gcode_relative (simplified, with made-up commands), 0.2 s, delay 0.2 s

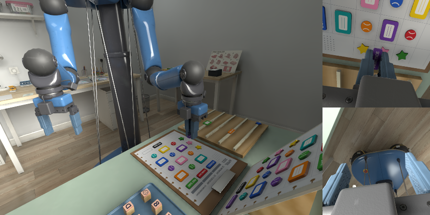R 500 -27 116, 0 0 -100, 0 -100 0, 94. L 448 412 59, 0 1 -100, -71 -71 -1, 13. Base. Camera 936 339 362, -93 -6 -37, -5 100 -5

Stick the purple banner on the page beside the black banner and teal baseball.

T2 G91 G1 X8.2 Y-47.3 Z-1.5 A0.0 B0.0 C0.0 S0.0
